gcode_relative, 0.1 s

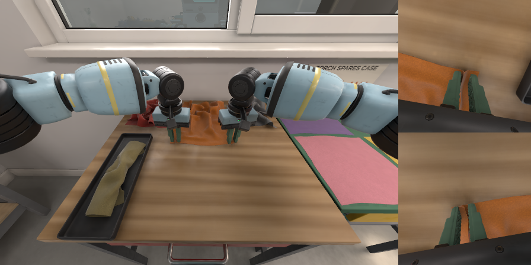R 603 -122 794, 1 0 -100, -17 98 0, 13. L 609 86 794, 0 1 -100, 6 100 1, 14. Base. Head 0 42. Camera 246 0 1149, 74 0 -67, 0 -100 0

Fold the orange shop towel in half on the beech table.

T1 G91 G1 X-0.6 Y0.7 Z0.0 A0.0 B0.0 C0.0 S9.4
T2 G91 G1 X-0.1 Y-1.4 Z0.0 A0.0 B0.0 C0.0 S9.6
